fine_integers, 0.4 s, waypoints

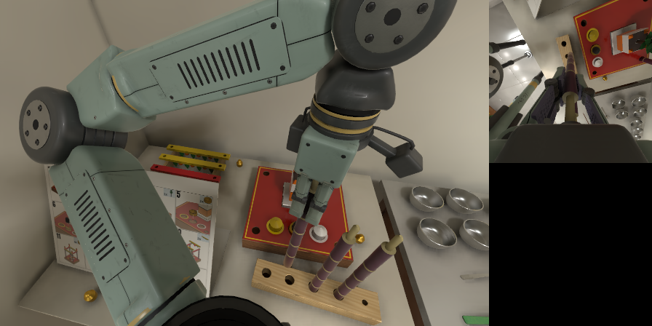R 396 -163 1073, 0 0 -100, 70 -71 -1, 18. Base. Head -14 44. Camera 236 -20 1346, 69 -18 -70, -25 -97 0
39572,-16321,107295,-29007,-11945,51,1788,0,0,0,-2489,7716

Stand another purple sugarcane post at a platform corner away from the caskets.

54215,-16856,110482,-27439,-15078,-109,1094,-3,5,0,-2489,7717
